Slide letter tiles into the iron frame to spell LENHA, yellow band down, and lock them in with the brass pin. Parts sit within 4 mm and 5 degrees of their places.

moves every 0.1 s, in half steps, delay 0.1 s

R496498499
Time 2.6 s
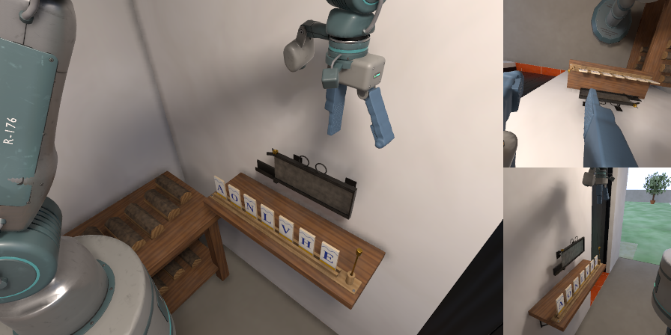C540 R537581374500600500435500576090e451495336

R489504505
R479516513499496504495
R463530524498494507500
R451544532500494506497
R439556539503496503500
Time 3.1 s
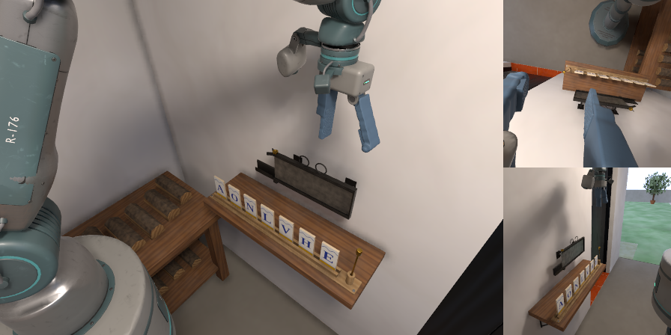C540 R530588378496600499432498574082e451495338

R432562546507498502500
R431564548512500498500
R432566550515504493495
R433564548516508491500
R437562546518510490500
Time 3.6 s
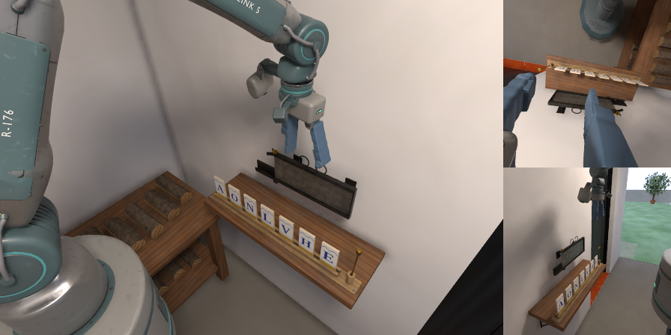C540 R513606391499600509433493574077e444493341

R442558545519512488500
R446554542519512486495
R449550538519512486500
R451548538517512487500
R452548535514512485500
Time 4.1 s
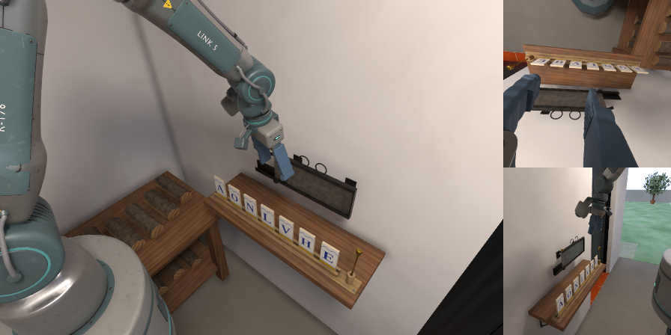C540 R499621402513596524441488580072e439492344

R452548535514512485495
R452548535514510483500
R454546535512510484500
R452546535511508482500
R452546535509506483495
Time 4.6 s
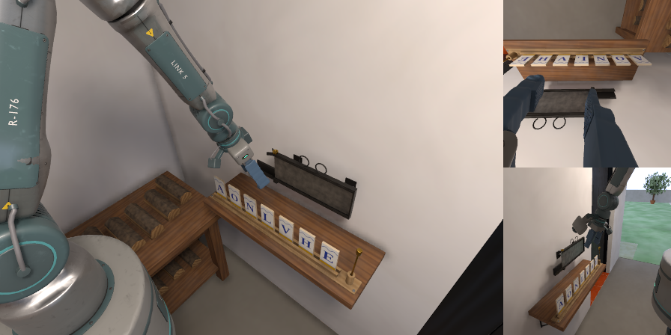C540 R487635412529590533447487584067e437495354

R450546536507504481500
R451548538506502479500
R449552538508500477500
R447554539508498477500
R442556543508494477500
